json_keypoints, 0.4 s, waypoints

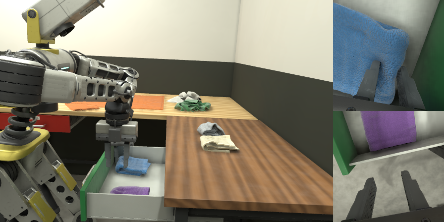R 337 -233 856, 0 0 -100, 100 -2 0, 39. L 298 119 709, 2 0 -100, -100 2 -2, 27. Base. Camera 455 -966 1184, 2 97 -22, 100 -1 5
{"right": {"points": [336.8, -233.0, 975.9, 307.6, -232.8, 855.9, 366.3, -234.1, 856.0]}, "left": {"points": [295.3, 119.2, 829.0, 274.6, 119.6, 708.5, 321.6, 118.6, 709.6]}, "base": [0.0, 0.0, 0.000]}

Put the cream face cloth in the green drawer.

{"right": {"points": [336.9, -232.1, 975.8, 307.6, -232.2, 855.8, 366.3, -233.4, 855.8]}, "left": {"points": [295.3, 118.0, 877.2, 276.4, 118.8, 756.4, 323.3, 117.8, 758.2]}, "base": [0.6, 0.0, 0.000]}
